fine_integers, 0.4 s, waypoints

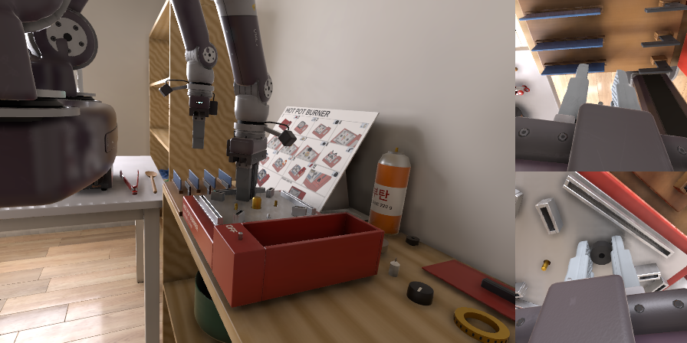R 404 83 73, 0 0 -100, 70 71 0, 25. L 348 301 151, -1 0 -100, -26 -97 0, 30. Base. Camera 158 -492 262, 41 88 -22, 91 -41 7
40428,8341,7277,-11915,-29035,-54,2491,34847,30138,15063,-31135,4043,143,2966,0,0,0

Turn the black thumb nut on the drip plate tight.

40373,8292,7276,-22409,-22000,-48,1924,34885,30143,15047,-31121,4041,134,2966,9,-5,-1
